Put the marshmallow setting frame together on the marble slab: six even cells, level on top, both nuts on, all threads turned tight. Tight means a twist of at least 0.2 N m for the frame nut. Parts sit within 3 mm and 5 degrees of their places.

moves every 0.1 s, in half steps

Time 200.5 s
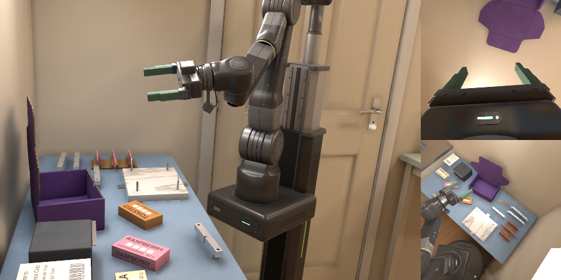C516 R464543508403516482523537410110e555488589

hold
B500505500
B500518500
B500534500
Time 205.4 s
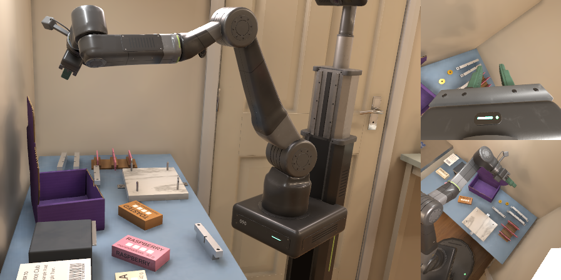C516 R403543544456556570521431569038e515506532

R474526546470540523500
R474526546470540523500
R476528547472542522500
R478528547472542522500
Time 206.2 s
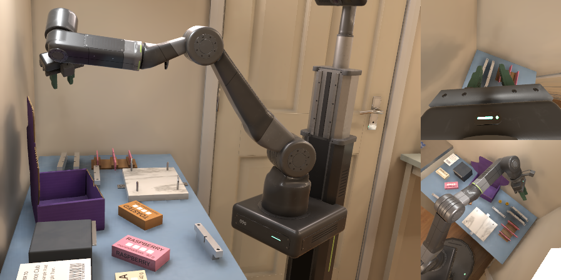C516 R392557565478575563580477555038e495519539

R484532548476544520500
R487528544479540519500
R490524537483534516500
R494518525488524510500
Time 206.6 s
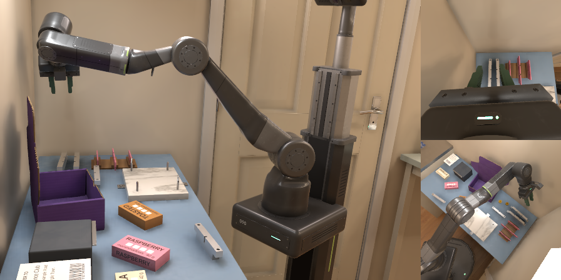C516 R388564575486581556595496530038e488527544

R497508516493514507500
R501502508497506504500
R504498503500502502500
hold
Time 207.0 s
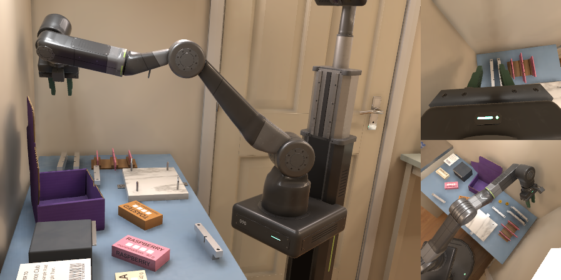C516 R387565577487583554597500523038e486528545

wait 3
R504496499
hold
hold
R504498501
hold
hold
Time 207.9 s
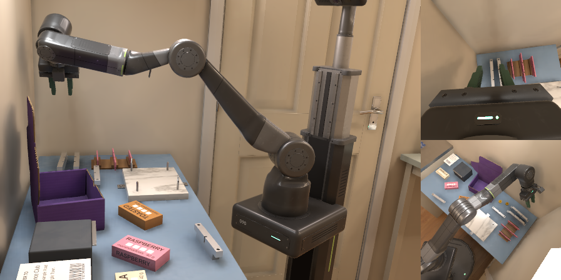C516 R388565577487583555597500523038e486528545

R504504501e498510502
R504514501e498520502
R504528501e498534500
R504538501e498542500
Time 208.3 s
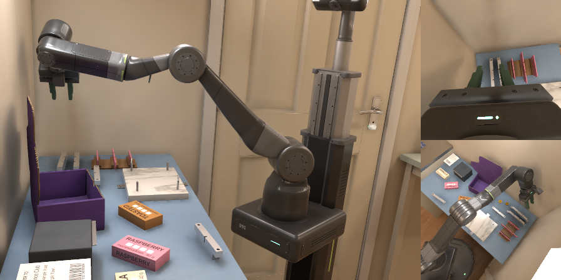C516 R388570577487583555597500523038e487532545

R502548500e498546500
R502552500e500542500
R504546499e500542500
R504538499e498544500
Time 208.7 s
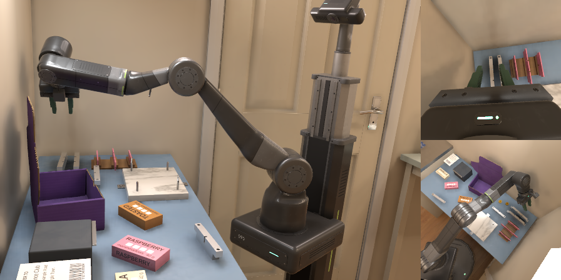C516 R388580577487583555597500523038e487541545

R502538500e498546500
R502540500e498544502
R504538501e498544500
R504540501e498544500
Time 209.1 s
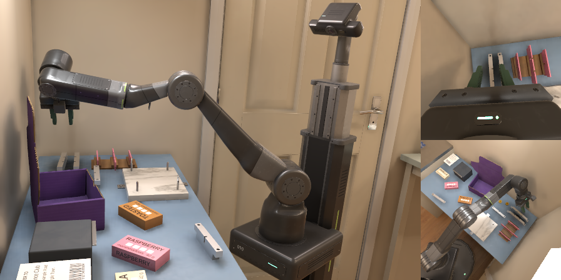C516 R388590577487583555597500523038e487550545

R502540500e498544500
R502538500e498542500
R504536499e498542500
R504538499e498544500
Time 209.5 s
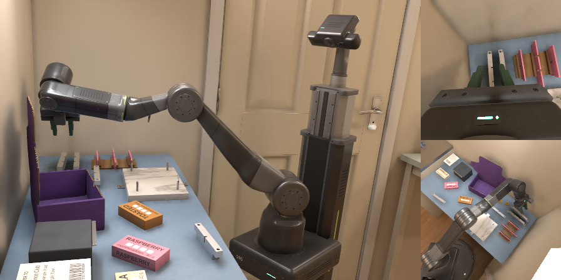C516 R388599577487583555597500523038e487559545

R502538500e498546500
R502532500e496546501
R504520501e496536501
hold
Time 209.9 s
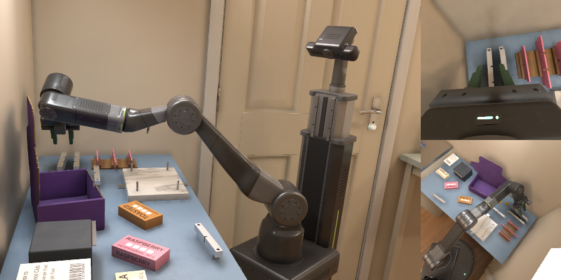C516 R388606577487583555597500524038e486568545

hold
hold
hold
hold
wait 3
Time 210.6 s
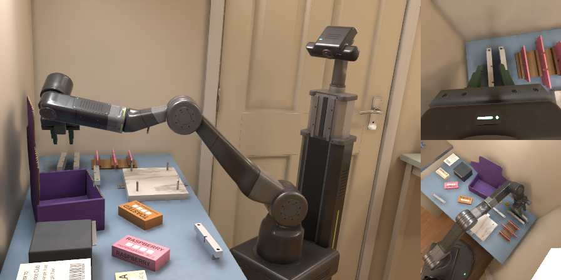C516 R388605577487583555597500523038e486568545

R499514504
R499530508
R496548510498500500500
R496556510
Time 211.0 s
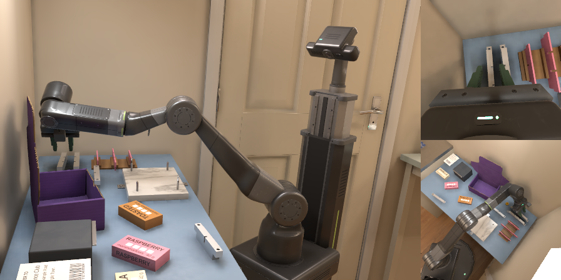C516 R387614579487583554597500523038e486569546

R496554510
R499544508
R499532504
R502520500
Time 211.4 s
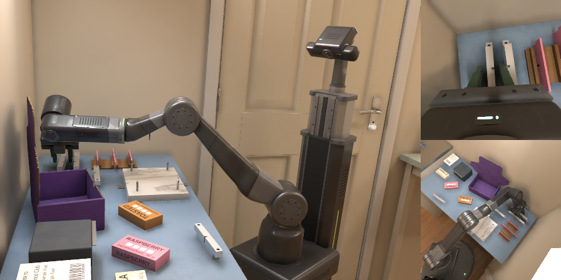C516 R386623580487583554597500523038e485570546

hold
hold
R502498500
R502498500500500500462
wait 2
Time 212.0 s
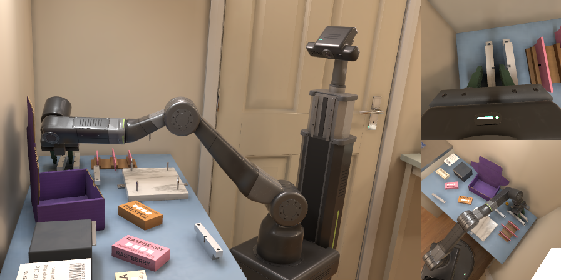C516 R386623580487583554597500523038e485570546

hold
hold
hold
hold
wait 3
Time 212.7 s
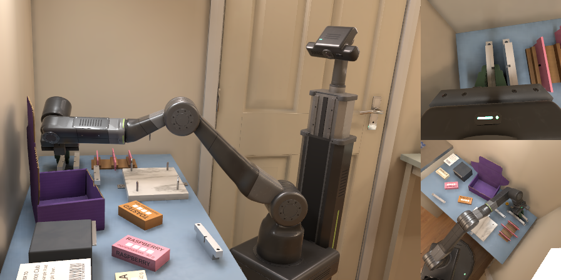C516 R386623580487583554597500523016e485570546

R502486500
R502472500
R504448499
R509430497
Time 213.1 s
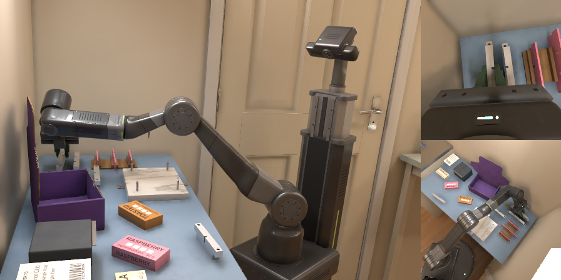C516 R386616580487583554597500523016e485569546

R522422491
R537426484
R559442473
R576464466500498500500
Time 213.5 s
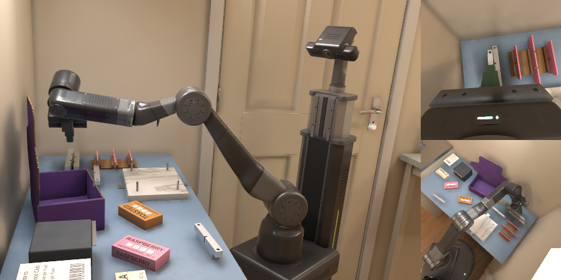C516 R396602575487583554597500524000e493561545

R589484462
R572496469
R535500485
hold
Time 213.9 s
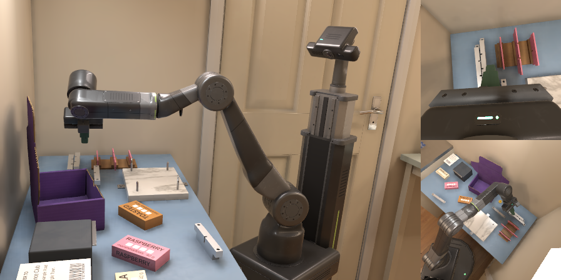C516 R407601570486583554597500525000e507549544

hold
hold
R501500494498500500532
R498506486496498499500
